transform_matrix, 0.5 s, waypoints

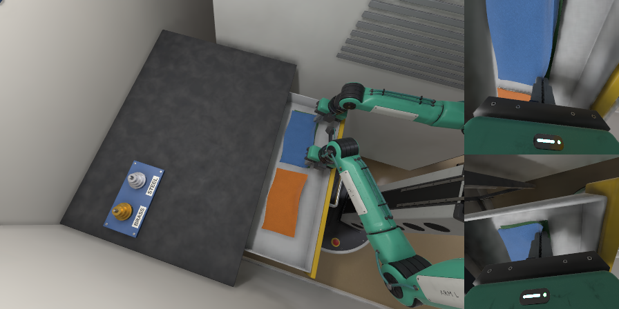R 347 -164 738, 20 4 -98, -97 -15 -20, 2. L 309 33 738, 19 3 -98, -97 -15 -19, 3. Base. Camera 479 386 1606, 13 -26 -96, -89 -46 0
right matrix: 0.157 -0.968 0.196 0.347 -0.988 -0.153 0.036 -0.164 -0.004 -0.200 -0.980 0.738; gripper: 0.002
left matrix: 0.155 -0.970 0.185 0.309 -0.988 -0.153 0.027 0.033 0.002 -0.187 -0.982 0.738; gripper: 0.003
base: 0.000 0.000 0.000

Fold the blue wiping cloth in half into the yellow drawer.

right matrix: 0.158 -0.968 0.196 0.347 -0.988 -0.153 0.036 -0.164 -0.004 -0.199 -0.980 0.738; gripper: 0.026
left matrix: 0.155 -0.970 0.185 0.309 -0.988 -0.153 0.027 0.033 0.002 -0.187 -0.982 0.737; gripper: 0.026
